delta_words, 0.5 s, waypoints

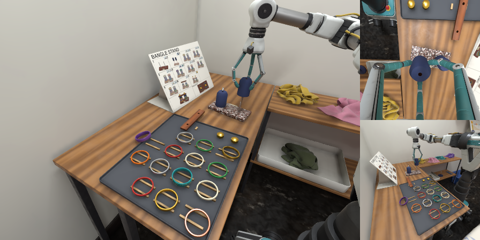R 299 325 759, 0 100 0, -52 0 85, 50, tips 0 -32 199, 28 16 199, -27 15 199. Camera 485, 1 56 83, 100 -1 0

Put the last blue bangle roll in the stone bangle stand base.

R down 44 close 15t500507499i487494497m513494497
